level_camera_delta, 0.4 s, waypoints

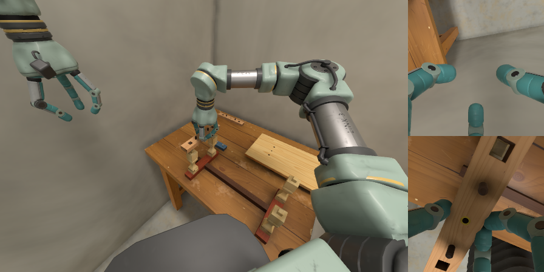R 0 373 433, -3 100 6, 69 7 -72, 25, tips 0 -35 147, 12 10 142, -3 11 141. L -323 178 315, 0 100 0, -36 0 -93, 48, tips 0 32 146, 28 -16 147, -28 -16 146. Base. Head -19 40. Camera 576, 0 65 76, 100 0 0

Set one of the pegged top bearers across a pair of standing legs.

R500503500500500500485t500534484i503481495m496475494 L501500500500500500501t500501500i500500501m500500500 B500500500
